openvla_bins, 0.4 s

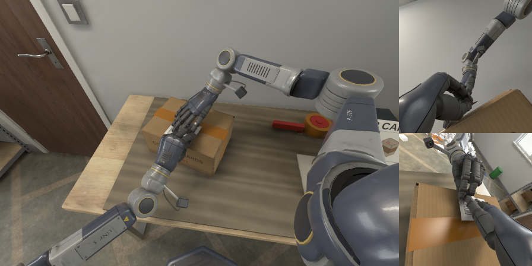R 10 -33 657, 5 62 78, -88 40 -26, 30, tips 56 104 74, 26 143 97, 4 154 101, -18 145 97, -39 123 85. L -29 14 583, 46 -39 80, -16 85 51, 0, tips 15 -45 123, 23 -53 125, 6 -53 124, -11 -43 56, -22 -41 51. Base. Head -20 50. Camera 625, 0 -64 -77

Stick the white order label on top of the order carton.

133 136 143 128 128 128 55 128 128 128 128 129 127 129 129 127 128 128 128 128 128 128 128 128 128 128 128 128 1 128 128 128 128 128 128 128 128 128 128 128 128 128 128 128 128 128 128 128 128
